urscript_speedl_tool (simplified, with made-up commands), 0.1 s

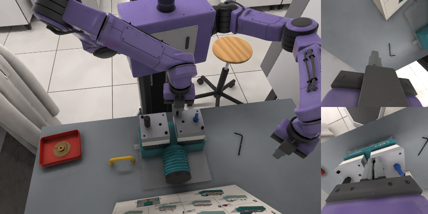R 54 637 440, 0 100 0, 100 0 -1, 8. L 353 626 275, 0 100 0, -72 0 70, 0. Base. Camera 807, -1 81 58, 100 1 0

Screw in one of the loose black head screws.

right: speedl(in_tool([0.000, 0.000, 0.000, -0.01, 0.01, 2.03]), a=5)
right: rq_move(255)
left: speedl(in_tool([0.000, 0.000, 0.000, 0.00, 0.00, 0.00]), a=5)
left: rq_move(255)
set_base([0.000, 0.000, 0.00])
